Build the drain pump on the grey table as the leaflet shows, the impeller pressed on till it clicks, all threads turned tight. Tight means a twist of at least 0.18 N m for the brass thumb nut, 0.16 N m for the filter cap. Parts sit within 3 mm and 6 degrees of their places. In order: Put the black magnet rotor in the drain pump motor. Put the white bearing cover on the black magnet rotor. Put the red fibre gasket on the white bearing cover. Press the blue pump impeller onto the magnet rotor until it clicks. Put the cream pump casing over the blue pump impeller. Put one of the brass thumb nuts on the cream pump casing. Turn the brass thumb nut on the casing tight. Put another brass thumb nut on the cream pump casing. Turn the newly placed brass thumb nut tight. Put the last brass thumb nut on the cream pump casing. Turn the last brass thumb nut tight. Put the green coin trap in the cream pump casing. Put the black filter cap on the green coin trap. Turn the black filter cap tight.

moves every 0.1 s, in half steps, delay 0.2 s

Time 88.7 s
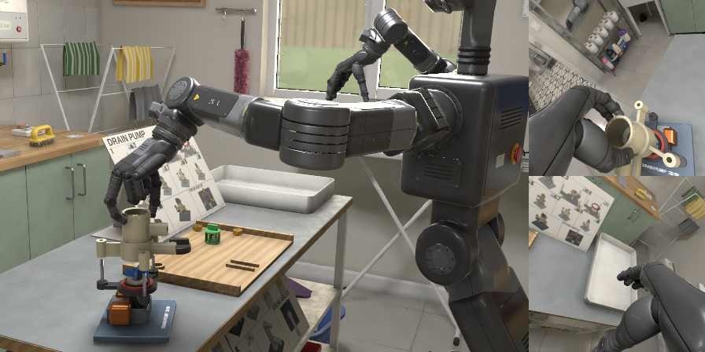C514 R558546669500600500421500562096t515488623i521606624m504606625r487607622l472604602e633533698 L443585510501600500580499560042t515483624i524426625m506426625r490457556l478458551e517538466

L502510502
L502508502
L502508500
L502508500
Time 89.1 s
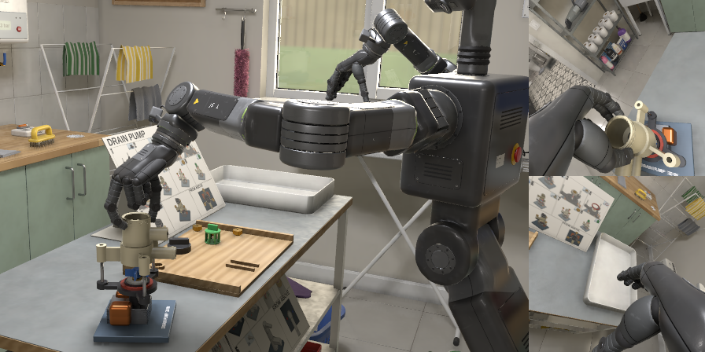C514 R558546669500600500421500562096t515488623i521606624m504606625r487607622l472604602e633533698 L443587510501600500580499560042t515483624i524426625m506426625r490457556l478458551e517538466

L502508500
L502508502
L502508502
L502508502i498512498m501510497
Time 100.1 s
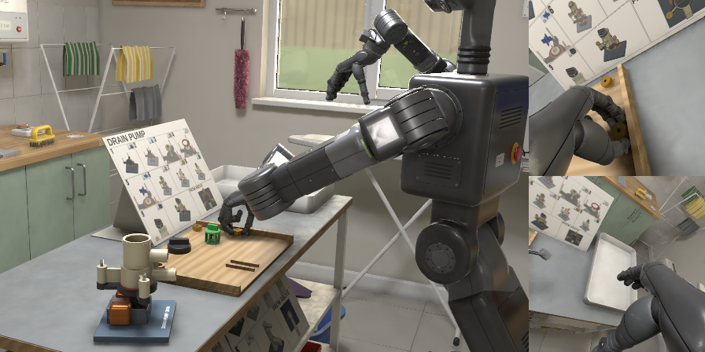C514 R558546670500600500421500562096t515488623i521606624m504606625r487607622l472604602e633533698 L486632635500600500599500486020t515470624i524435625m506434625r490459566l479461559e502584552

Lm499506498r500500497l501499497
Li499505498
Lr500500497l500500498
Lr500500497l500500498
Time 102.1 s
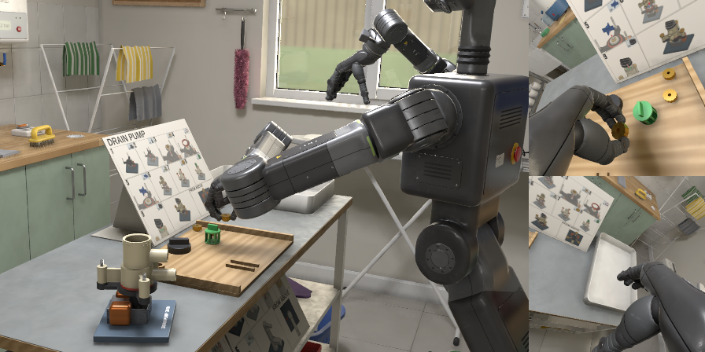C514 R558546669500600500421500562096t515488623i521606624m504606625r487607622l472604602e633533698 L478612602500600500600500499018t515468624i523436625m506435625r490458556l478459551e494575523

L475466395500482500500t500490497i499505499r500499499e503464410
L473466395500482500500e509458410
L473466395498482500500e515458413
L473466395498482500500e521454412
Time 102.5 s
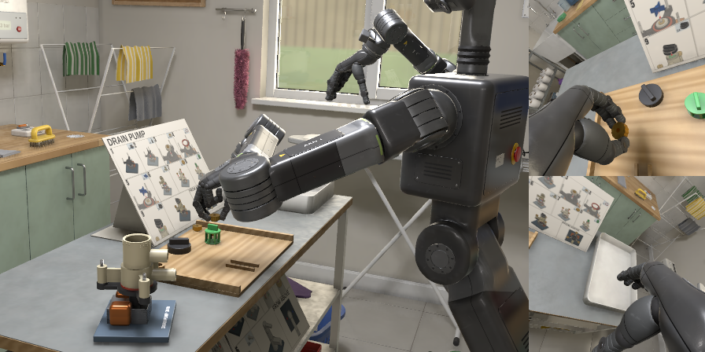C514 R558546669500600500421500562096t515488623i521606624m504606625r487607622l472604602e633533698 L473607583499600500599501510018t515468624i523436625m506435625r490457556l478459551e495568505

L474466393500480500500
L473466395500480500500
L475466395500482500500
L473466395498482500500
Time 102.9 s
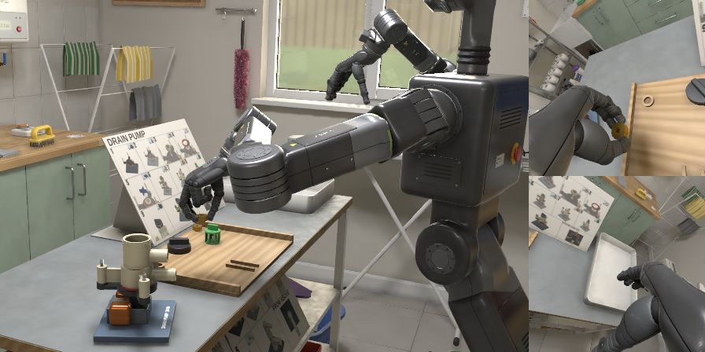C514 R558546669500600500421500562096t515488623i521606624m504606625r487607622l472604602e633533698 L467600561499600500597501523018t515469624i523436625m506435625r490457556l478459551e501558487

L473464395498482500500
L473466397500482500500
L475466397500482500500
L473466397500484500500
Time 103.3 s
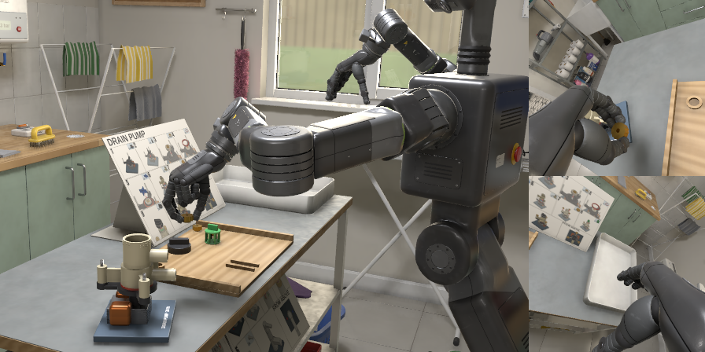C514 R558546669500600500421500562096t515488623i521606624m504606625r487607622l472604602e633533698 L461594540500600499594500535018t515469624i523436625m506435625r490457556l478459551e510546472

L473466395500484500500
L473466397500486500500
L475468399500486500500e553454470
L476480403498488502500e546466477
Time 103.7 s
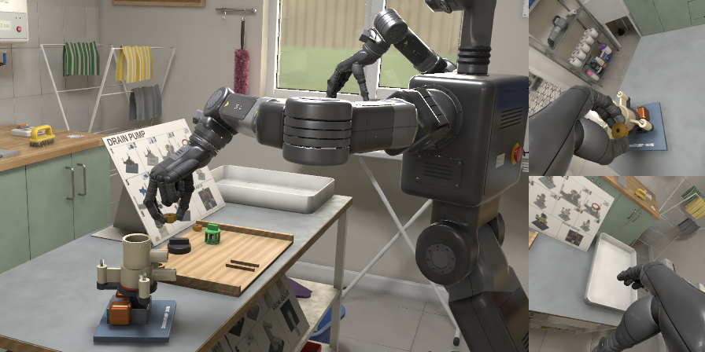C514 R558546669500600500421500562096t515488623i521606624m504606625r487607622l472604602e633533698 L456588519500600500589500546018t515469624i523436625m506435625r490457556l478459551e522533462

L479502412498490502500
L484526433500492500500
L490546458500492500500
L495554481
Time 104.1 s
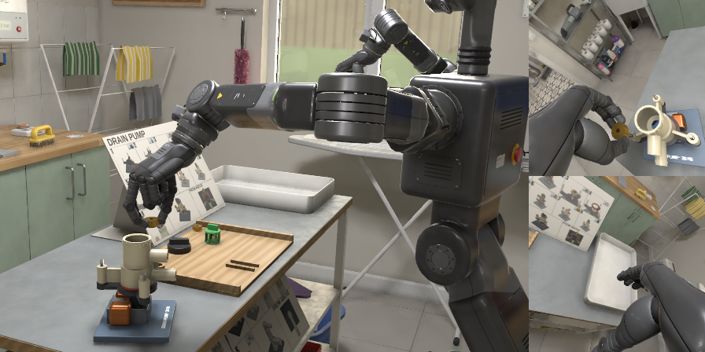C514 R558546669500600500421500562096t515488623i521606624m504606625r487607622l472604602e633533698 L451586499500600500585500552018t515469624i523436625m506435625r490457556l478459551e530527458

L499552496
L500542500
L502532502500498500500
L502518502
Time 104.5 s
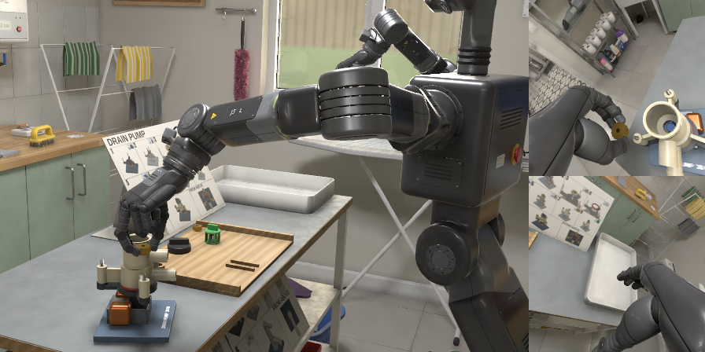C514 R558546669500600500421500562096t515488623i521606624m504606625r487607622l472604602e633533698 L450598495500600500584500555018t515469624i523436625m506435625r490457556l478459551e529527459

L502508500
hold
hold
hold
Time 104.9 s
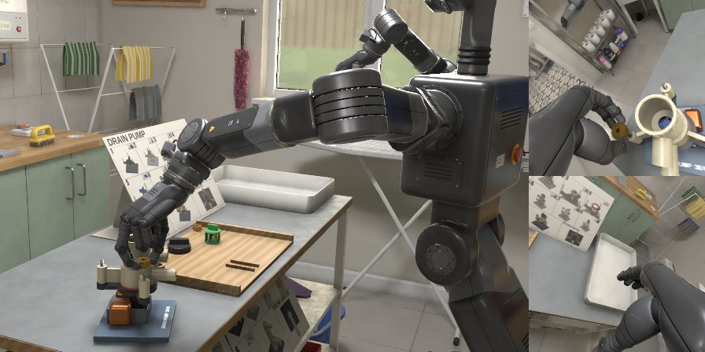C514 R558546669500600500421500562096t515488623i521606624m504606625r487607622l472604602e633533698 L450600495500600500583500555018t515469624i523436625m506435625r490457556l478459551e528528459

hold
hold
L501496506
hold
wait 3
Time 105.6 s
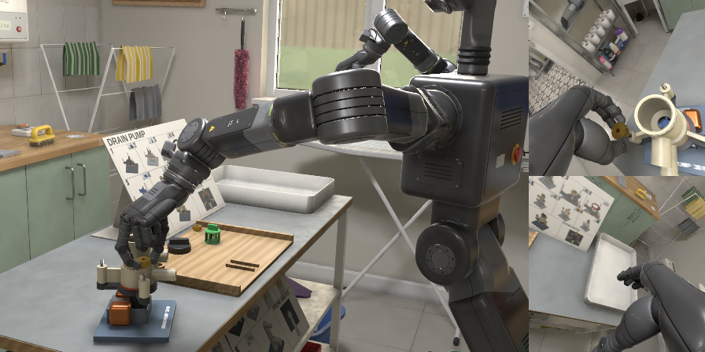C514 R558546669500600500421500562096t515488623i521606624m504606625r487607622l472604602e633533698 L450600496500600500583500555018t515469624i523436625m506435625r490457556l478459551e528528459

L502498502
L504500503
L504504503
L502506502
L500508502
L500508502
L502508502
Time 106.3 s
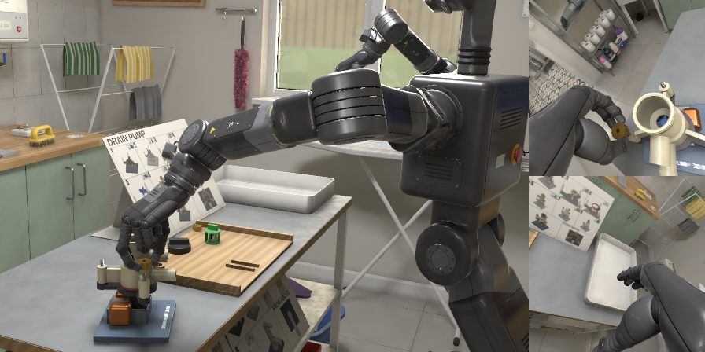C514 R558546669500600500421500562096t515488623i521606624m504606625r487607622l472604602e633533698 L450601496500600500583500555018t515469624i523436625m506435625r490457556l478459551e527528460

L502508502
L502508502
L502508502
L502508502
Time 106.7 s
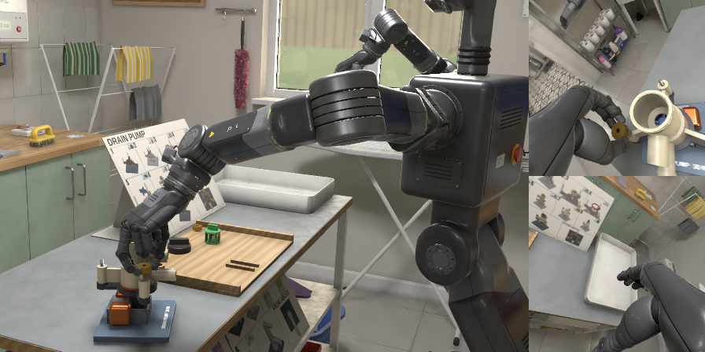C514 R558546669500600500421500562096t515488623i521606624m504606625r487607622l472604602e633533698 L450604496500600500583500555018t515469624i523436625m506435625r490457556l478459551e527529460

L500506502t499490498m501506498
hold
hold
hold
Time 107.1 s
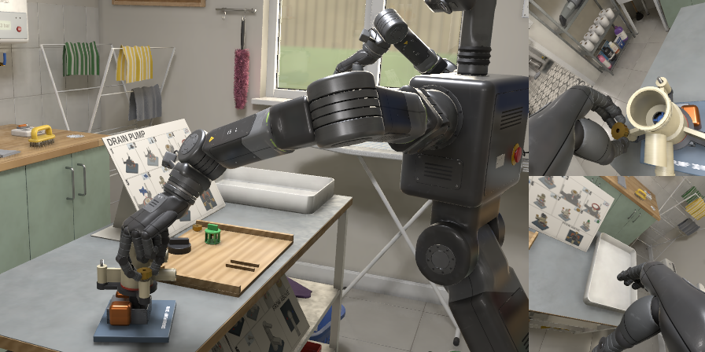C514 R558546669500600500421500562096t515488623i521606624m504606625r487607622l472604602e633533698 L450605496500600500583500556018t514469624i523436625m506435625r490457556l478459551e526529460

L500500502500502500500t501490497m500505498
L500500500500510500500
L500500500500548500500
L500500502500586500500
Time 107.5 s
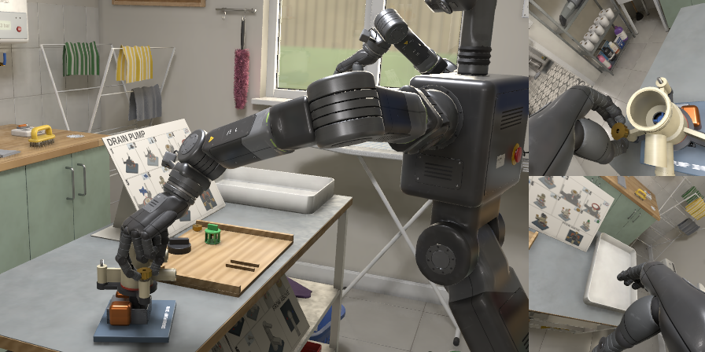C514 R558546669500600500421500562096t515488623i521606624m504606625r487607622l472604602e633533698 L450605496500600500584500555018t513469625i523437625m507435625r490457556l478459551e527529460

L502500502500590500500
L502500502500574500500t502489497e518458503
L500500502500562500500e502450514
L500500502500556500500t502491498i500503499m500504499e490444525
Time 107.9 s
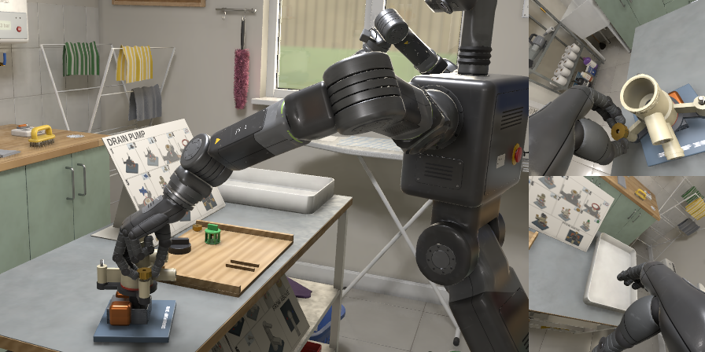C514 R558546669500600500421500562096t515488623i521606624m504606625r487607622l472604602e633533698 L450605496500600500600500507018t514469624i523437625m507435624r490457556l478459551e533520458

L500498502506536503500t500497500i500501500m500501500
L500498502511516506500t499500500i500499500m500499500
L500498500517504507500t499501500m500498500
L500498498519498509500t500501499i500498500m500498500
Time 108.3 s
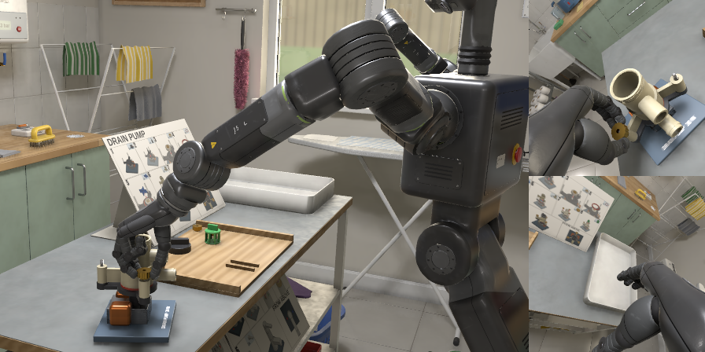C514 R558546669500600500421500562096t515488623i521606624m504606625r487607622l472604602e633533698 L450605495499600502597501476019t514470625i523437625m507435625r490457556l478459551e532513461

L501498496513490506500t500502499i500497500m500497500
L502498500508482501500t500504499i500495500m500495500r500500501l500500501
L501498504503478496500t500505500m500497500r500502504l500500503e497494504
L501498506503478496500r500501503l500501503
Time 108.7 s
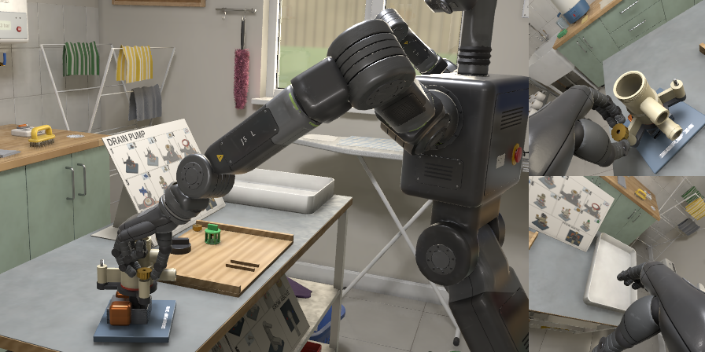C514 R558546669500600500421500562096t515488623i521606624m504606625r487607622l472604602e633533698 L450605495495599512597508479025t514473624i523434625m507432625r490457556l478459551e533512461

L499498504500476498500t501501500r500502506l501502505
L500498500500476498500i500499500l500501503
L500498500500476498500r500500504l500500503
L502498502501476496500r500500502l500500502
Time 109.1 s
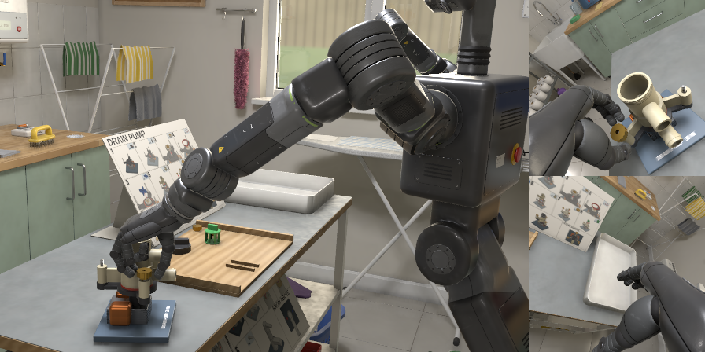C514 R558546669500600500421500562096t515488623i521606624m504606625r487607622l472604602e633533698 L450605495494599513600506495032t515477624i523431625m507430625r490459561l478460556e535516459

L501498504501476496500r500500502
L500496502501474496500m499500501r500500502
L500498502503448492500r500500502l501500501
L500498502506412489500
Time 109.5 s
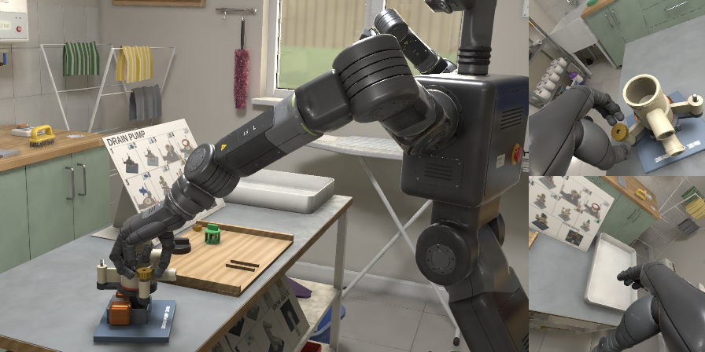C514 R558546669500600500421500562096t515488623i521606624m504606625r487607622l472604602e633533698 L450605495495599513599504512032t515477624i523430625m507430625r490460565l478460558e535519458

L499498504506388487500
L500498502504384486500l500501501
L500502500502420488500
L498506498501462494500
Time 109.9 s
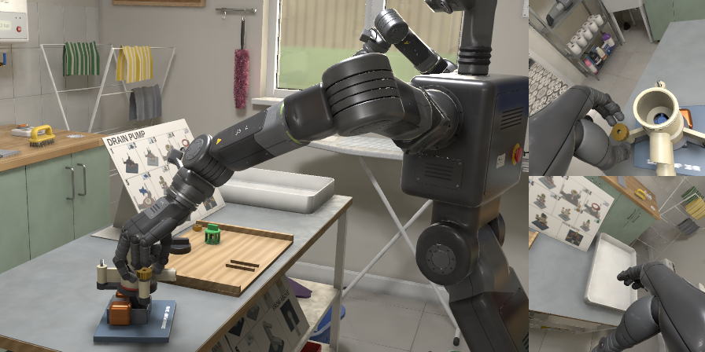C514 R558546669500600500421500562096t515488623i521606624m504606625r487607622l472604602e633533698 L450605495494599514574495567032t515477624i523430625m506430626r490460566l479460559e527528460

L501504496
hold
hold
hold
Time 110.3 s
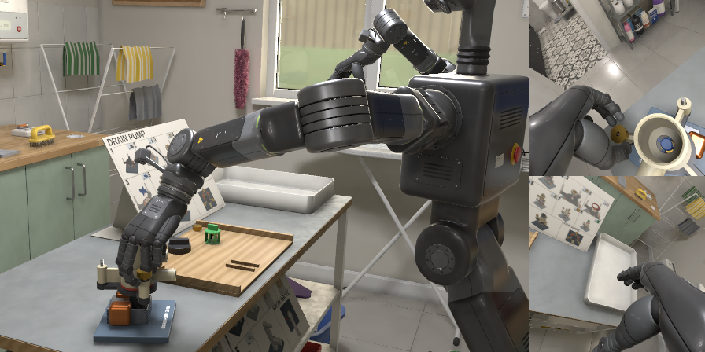C514 R558546669500600500421500562096t515488623i521606624m504606625r487607622l472604602e633533698 L449606494494599513553492584032t515477624i523430625m506430626r490460566l479461560e524531461

hold
L504498488
L508498475
L507498467
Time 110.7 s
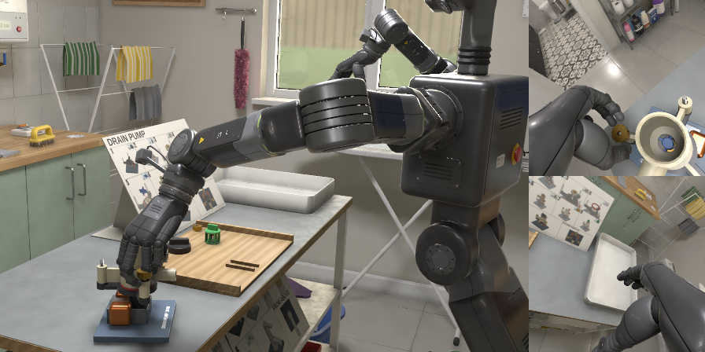C514 R558546669500600500421500562096t515488623i521606624m504606625r487607622l472604602e633533698 L449606494494599513554492584032t515477624i523430625m506430626r490460566l479461560e524531461

L500498470
L490496474t499495500
L479498481t500493500
L471498492t502492500
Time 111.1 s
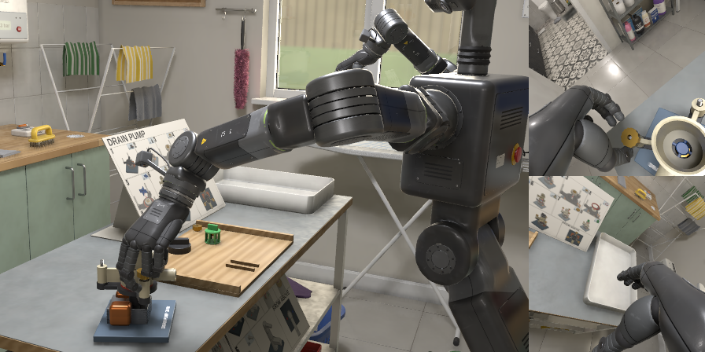C514 R558546669500600500421500562096t515488623i521606624m504606625r487607622l472604602e633533698 L450606489494599513554492584037t514482625i523430625m506430626r490460566l479461560e526528460

L469498503t504492500
L471498518500500500500t507494500
L475498529t508497500
L487498534t508502500
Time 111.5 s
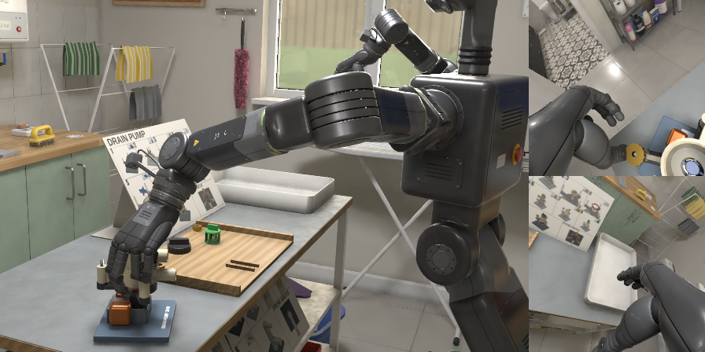C514 R558546669500600500421500562096t515488623i521606624m504606625r487607622l472604602e633533698 L446606486495599513554492584028t510473624i523430625m506430626r490460566l479461560e524531461

L501500536t506506501
L513500532t503508501
L522500526t500510501
L528500512t497510501
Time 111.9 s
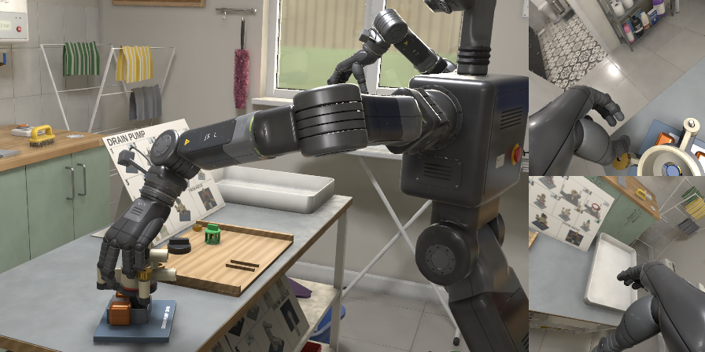C514 R558546669500600500421500562096t515488623i521606624m504606625r487607622l472604602e633533698 L443606492495599513554492584024t520469623i523430625m506430626r490460566l479461560e521533462

L530498500t496507501
L528498488
L521496479t496502500
L510498475t497499500
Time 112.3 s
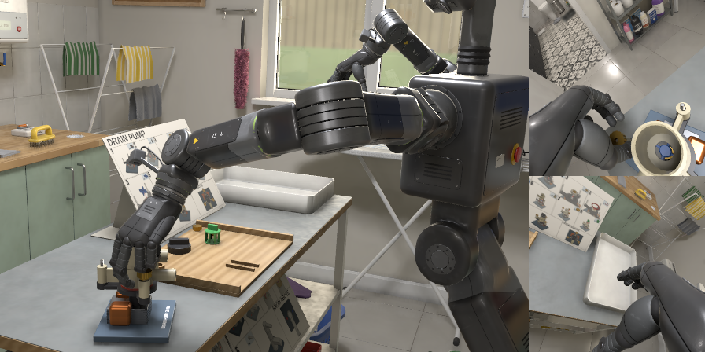C514 R558546669500600500421500562096t515488623i521606624m504606625r487607622l472604602e633533698 L448607493495599513554492584035t518480625i523430625m506430626r490460566l479461560e524531461

L500498474t497497499
L489498478t499496499
L480496483t500494499
L472498496t502494500
